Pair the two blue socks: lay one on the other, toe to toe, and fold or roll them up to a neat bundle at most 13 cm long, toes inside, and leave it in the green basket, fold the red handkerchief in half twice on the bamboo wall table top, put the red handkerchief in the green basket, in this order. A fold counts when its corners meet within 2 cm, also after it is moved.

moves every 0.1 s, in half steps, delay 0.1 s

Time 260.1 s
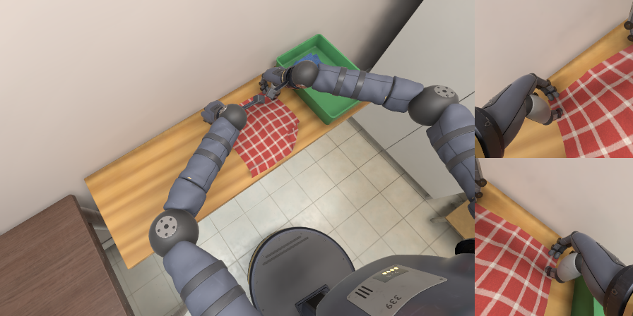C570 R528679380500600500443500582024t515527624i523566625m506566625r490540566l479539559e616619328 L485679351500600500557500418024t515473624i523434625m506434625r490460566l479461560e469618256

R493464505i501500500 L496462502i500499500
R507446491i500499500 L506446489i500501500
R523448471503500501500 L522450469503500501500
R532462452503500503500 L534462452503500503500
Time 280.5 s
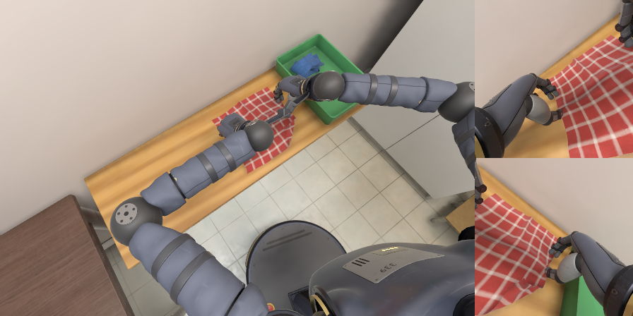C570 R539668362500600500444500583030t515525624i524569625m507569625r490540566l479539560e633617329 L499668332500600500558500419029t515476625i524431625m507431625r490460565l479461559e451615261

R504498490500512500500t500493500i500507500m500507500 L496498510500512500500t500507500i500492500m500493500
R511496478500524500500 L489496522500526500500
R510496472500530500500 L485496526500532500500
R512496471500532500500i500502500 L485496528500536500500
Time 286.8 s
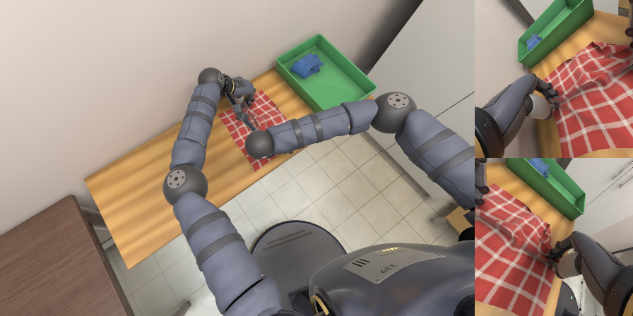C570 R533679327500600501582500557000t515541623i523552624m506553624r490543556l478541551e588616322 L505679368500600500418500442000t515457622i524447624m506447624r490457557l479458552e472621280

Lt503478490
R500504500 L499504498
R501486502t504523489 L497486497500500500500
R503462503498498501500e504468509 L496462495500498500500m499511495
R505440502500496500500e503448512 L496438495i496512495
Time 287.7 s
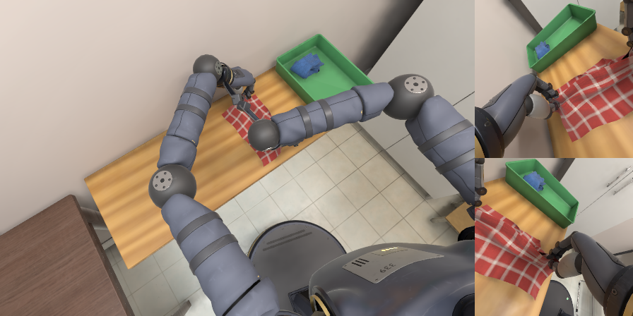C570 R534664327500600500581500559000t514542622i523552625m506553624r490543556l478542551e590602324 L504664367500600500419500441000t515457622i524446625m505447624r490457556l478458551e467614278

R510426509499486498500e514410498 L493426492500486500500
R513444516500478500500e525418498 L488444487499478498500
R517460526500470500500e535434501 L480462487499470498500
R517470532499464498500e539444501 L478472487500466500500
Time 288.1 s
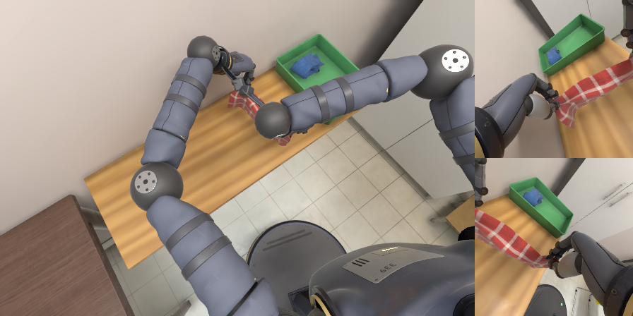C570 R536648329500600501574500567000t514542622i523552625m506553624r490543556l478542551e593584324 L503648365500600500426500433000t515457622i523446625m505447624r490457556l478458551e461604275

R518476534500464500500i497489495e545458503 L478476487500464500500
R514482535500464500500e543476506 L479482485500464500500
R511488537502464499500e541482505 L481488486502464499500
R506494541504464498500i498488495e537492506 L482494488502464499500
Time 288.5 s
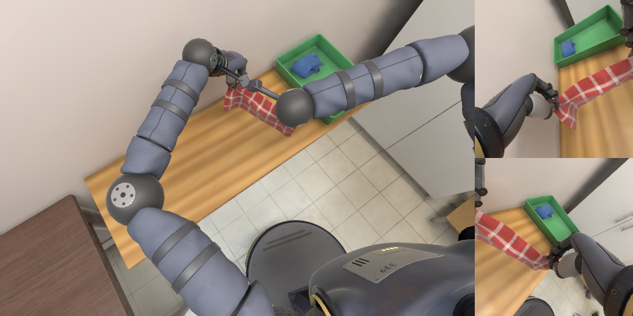C570 R539642336500600500553500585000t514542622i522552625m506553624r490543556l478542551e602574325 L498643362500600501447500416000t515456622i523446625m505447624r490457556l478458551e455599269

R504498542504464498500e541508511 L481496486502464499500
R503498544502464499500 L481498486504464498500
R503498544503464501500 L484498487504462498500
R498498548504464500500 L485498491502462499500
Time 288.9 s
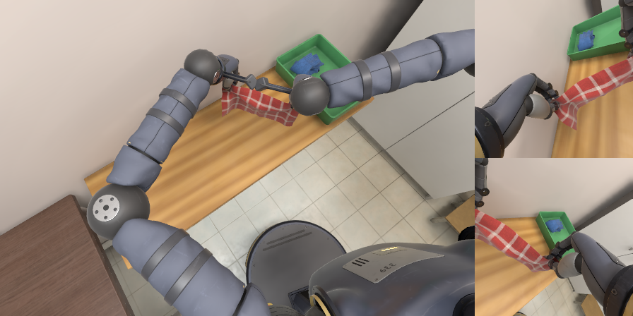C570 R540641346501600502528498596000t514542622i523552625m506553624r490543556l478542551e611574327 L494642359500600503472503404000t515456622i524446625m505447624r490457556l478458551e450596263

R494500550504464500500 L485498491502464499500
R489502552503464501500 L488500492502464499500
R488502555503464501500 L489502494503464501500
R488500555504464500500e519508503 L491502495504464500500
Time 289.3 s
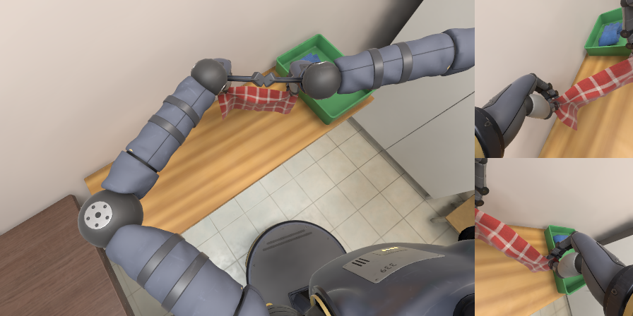C570 R539641357500600505500495600000t514542622i523552625m506553624r490543556l478542551e618576328 L490641357500600505499505400000t515456622i524446625m505448624r490457556l478458551e449595261

R485500554504464500500e516508502 L493500494504464500500
R482500552503466503500e512514504 L493500494503464501500
R478502552503464503500 L496502495503464501500
R476502553503464503500 L498502496503464501500
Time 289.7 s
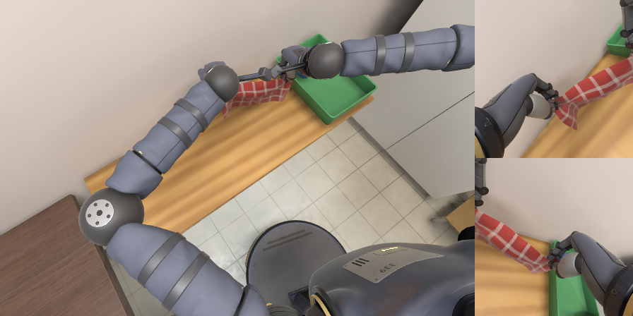C570 R535642369498600507473493596000t514542622i523551624m506553624r490543556l478542551e622579329 L488641356498600508527508404000t515456622i524446625m505448624r490457556l478458551e449595262

R475502551503466503500 L500502496503464501500
R476500547503468503500 L501502497503468501500
R479500539503472501500m499489494 L499502498501474502500
R487500522503484501500 L499500498500484500500
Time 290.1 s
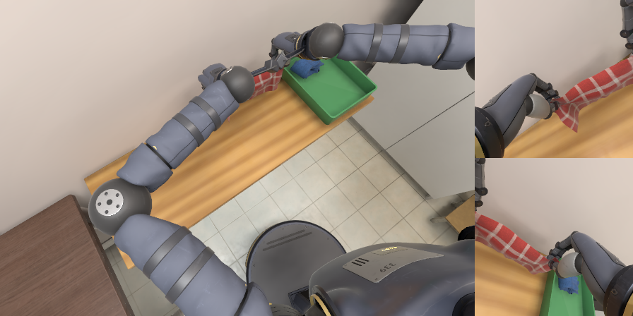C570 R530642380495600508449490586000t513542622i523551624m506553624r490543556l478542551e621584330 L488642355495599509551510414000t515456622i524446625m505448624r490457556l478458551e452595266

L499500498500494500500
R500498500
hold
hold
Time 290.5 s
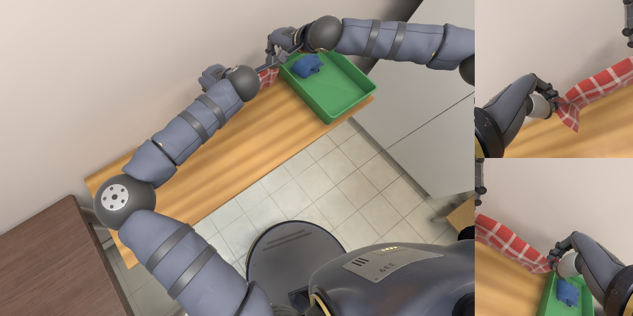C570 R528642383494599509443489582000t513542622i523551624m505553624r490543556l478542551e620585330 L488642355494599509557511418000t515456622i524446625m505448624r490457556l478458551e454595267

hold
hold
hold
hold
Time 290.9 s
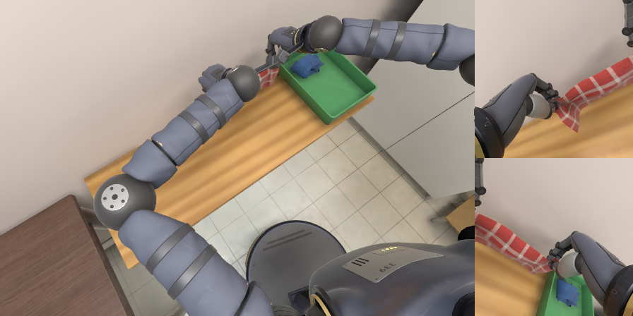C570 R528642383494599509443489582000t513542622i523551624m505553624r490543556l478542551e620585330 L488642355494599509557510418000t515456622i524446625m505448624r490457556l478458551e454595267

hold
hold
hold
hold
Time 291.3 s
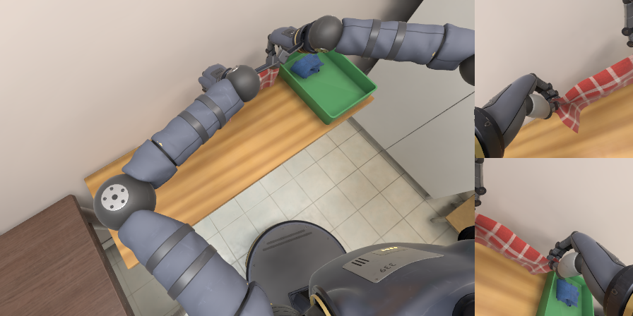C570 R528642383494599509443489582000t513542622i523551624m505553624r490543556l478542551e620585330 L488642355494599509557511418000t515456622i524446625m505448624r490457556l478458551e454595267

hold
hold
hold
hold
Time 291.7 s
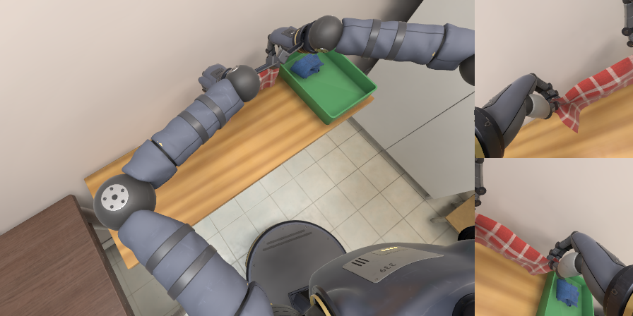C570 R528642383494599509443489582000t513542622i523551624m505553624r490543556l478542551e620585330 L488642355494599509557511418000t515456622i524446625m505448624r490457556l478458551e454595267

hold
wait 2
R503520497503498501500e503502501 L498518496503500501500
R504540494 L499538492503500503500
R510546487503500503500 L504546483503498503500e493514492
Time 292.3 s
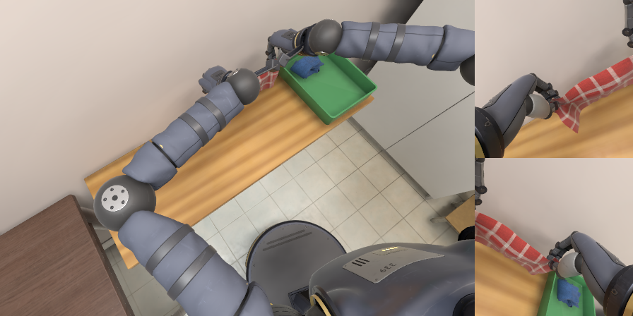C570 R529645383493599510443488581000t513542622i523551624m505553624r490543556l478542551e621586330 L488645354493599510556512418000t515456622i524446625m505448624r490457556l478458551e453596267

R515540479504500505500 L512542476505498502500
R526536468509500507500 L521534466511500506500
R530534458517500510500 L529532456515500511500
R534534452518500512500 L534534450516500513500
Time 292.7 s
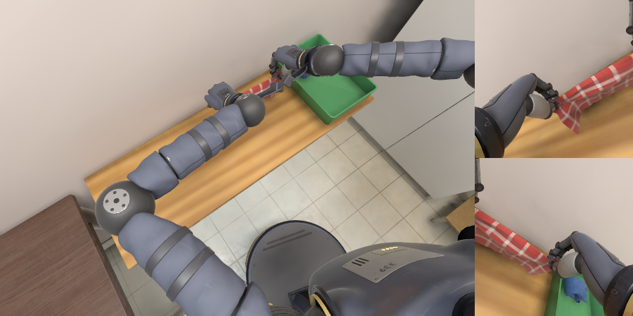C570 R533654378489598516443481580000t513542622i523551624m505553624r490543556l478542551e626590331 L491654349489598516556519420000t515456622i524446625m505448624r490457556l478458551e452600265

R535536449515500511500 L535536449515500511500
R535536449515500511500e551542492 L535536449515500511500e503526503
R535536447515500511500e548544491 L536536446515500511500e510526509
R536536446515500509500e545548488 L536536446515500509500e516532513
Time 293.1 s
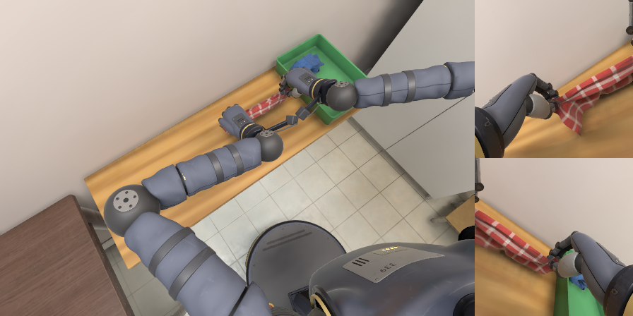C570 R540661367481594528446466577000t513542622i523551624m505553624r490543556l478542551e639598330 L498661338481594528554534423000t515456622i524446625m505448624r490457556l478458551e452606265

R535536449515500509500e542552485 L535536449515500509500e519538514
R534536452515500511500e540554482 L534536450516500513500e525542518
R533534454518500512500e537554480 L534534452516500513500e532542521
R530528458515500511500e533546480 L530530458513500510500
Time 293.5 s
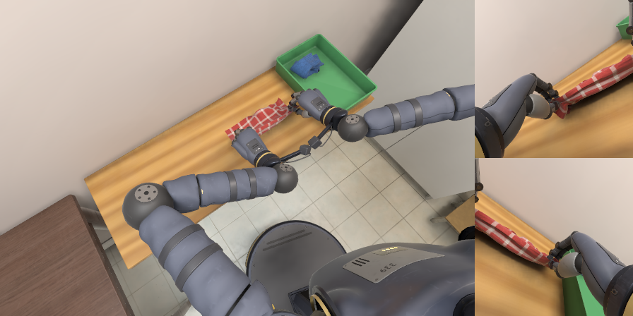C570 R547669356473588538449453572000t513542622i523551624m505553624r490543556l478542551e648610327 L506669327473588539550548428000t515456622i524446625m505448623r490457556l478458551e456614268

R524522464512500508500e524534484 L524524464510500509500
R515516474509500505500 L517516474507500506500
R510512483505500502500 L510510483505498502500
R509508485503500503500 L521512489504502500500e507552484
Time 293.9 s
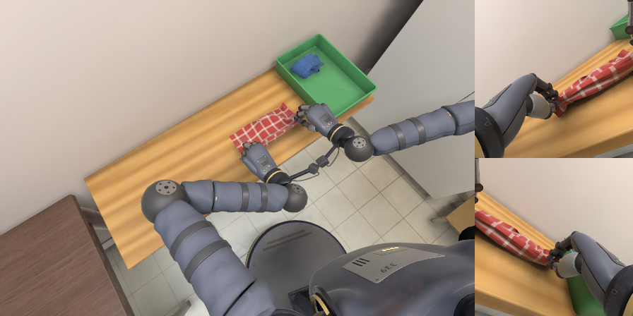C570 R552673349468583546452444568000t513542622i523551624m505553624r490543556l478542551e654618323 L510673320469583546547555432000t515456622i524446625m505448623r490457556l478458551e462621271

R510508487503500503500 L528512489504504498500e500614437
R511508485505500502500 L507508484504500505500e498640399
R514510477509500505500 L497508476508496510500e507604417
R517514474509500507500 L506512472511498511500e517562452
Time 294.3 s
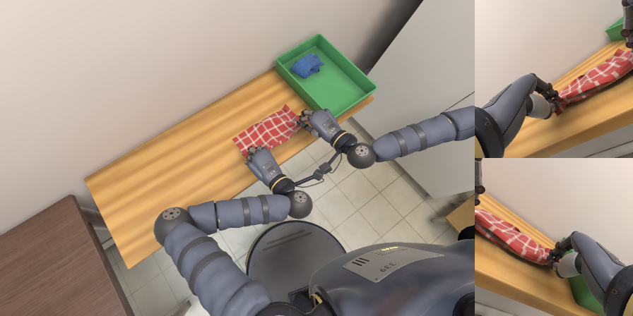C570 R554675346466581549454441566000t513542622i523551624m505553624r490543556l478542551e656621321 L513675317467581548546558433000t515456622i523446625m505448623r490457556l478458551e463641260

R515512483506500504500 L510510483509500505500
hold
L500500500
hold
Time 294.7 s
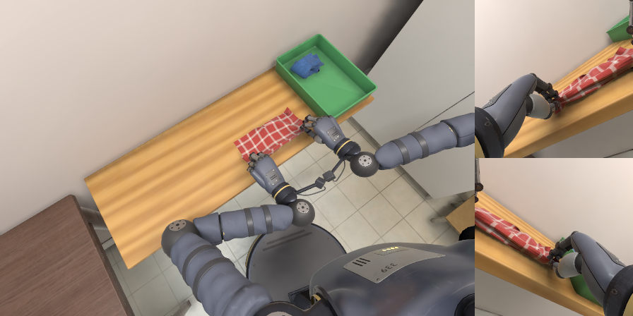C570 R557677343464578552455437564000t513542622i523551624m505553624r490543556l478542551e658624319 L515676314464578552545563436000t515457622i523446625m505448623r490457556l478458551e465649253

hold
hold
R507504491501500502500 L507504491501500502500
R511508485503500503500 L510508483503500503500
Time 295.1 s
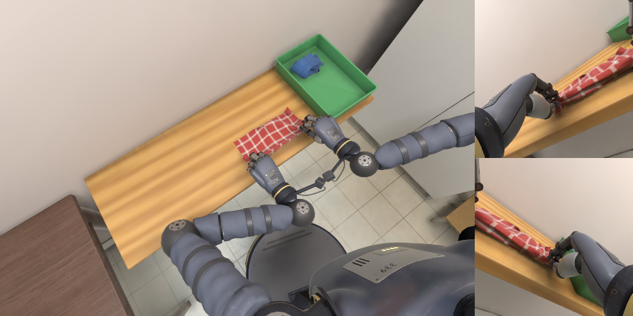C570 R556676343464578552455437564000t513542622i523551624m505553624r490543556l478542551e658624319 L515676314464578552545563436000t515457622i523446625m505448623r490457556l478458551e465649253

R510506487 L507506486e507514491
hold
hold
hold
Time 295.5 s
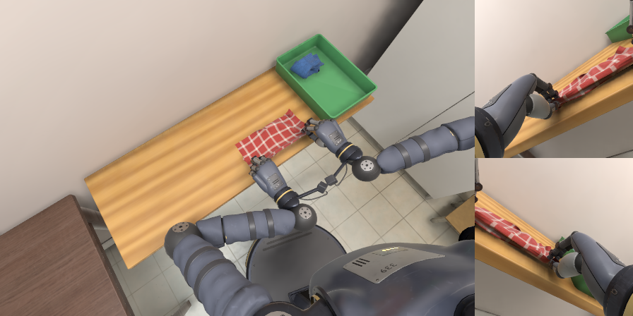C570 R558677341463577553456436563000t513542622i523551624m505553624r490543556l478542551e659625318 L516677311463577553544564437000t515457622i523446625m505448623r490457556l478458551e466652252

hold
R500494500t505523490i498490495m500489495 L500494500m501509495
R500488500t504512495i499499498m501498498r500499502l500499501 L500488500t502490495i499503498m501501498r500501502l500500501e500504496
R500490500t502490501i501515501m501514501r500497504l501499503 Lt500512501i500487501m501485502r500501504l501502505
